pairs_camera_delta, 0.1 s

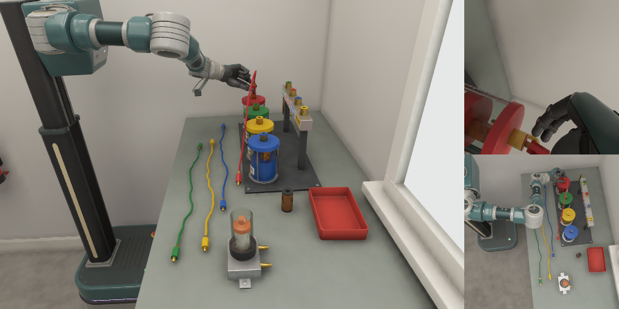R 75 -256 1207, 88 47 0, 25 -46 86, 21, tips 14 28 124, 23 64 126, 6 65 126, -10 41 60, -22 41 54. Base. Camera 1356, -5 -87 -49

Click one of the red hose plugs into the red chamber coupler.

position x=+4 y=-4 z=-5 rotation rx=+4.0 ry=-5.1 rz=+9.3 grip=-1 thumb thumb_x=+0 thumb_y=+0 thumb_z=+0 index index_x=+0 index_y=+1 index_z=+0 middle middle_x=+0 middle_y=+0 middle_z=+0 ring ring_x=+0 ring_y=+1 ring_z=+2 little little_x=+1 little_y=-2 little_z=+4 | base forward=+0 left=+0 turn_left=+0.0
